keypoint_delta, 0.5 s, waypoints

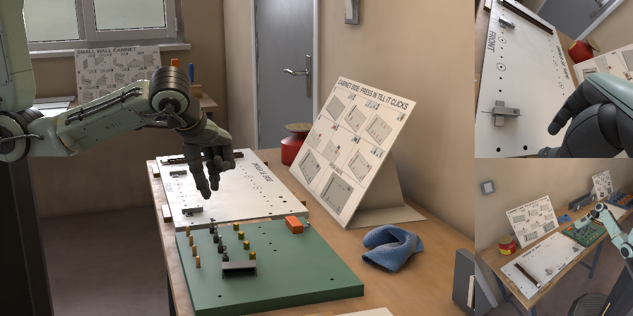R -72 378 1071, 11 99 -1, 37 -3 93, 10, tips 20 35 149, 21 77 150, 8 52 89, -13 48 79. Base. Camera 457, -1 28 96, 100 4 0

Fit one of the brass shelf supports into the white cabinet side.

R559505442468502517499500506t500501500i500500500m500500500r500500500 B500500500
